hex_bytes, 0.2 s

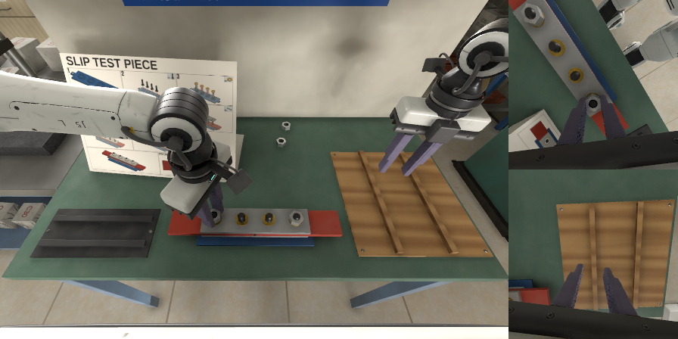R 321 396 309, 0 100 0, 98 0 -19, 40. L -88 436 211, 0 100 0, -43 0 -90, 26. Base. Head 0 53. Camera 1310, 0 80 61, 100 0 0

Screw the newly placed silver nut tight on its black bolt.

800800800800800800B0C8008008007FE801835FF4800800800800800
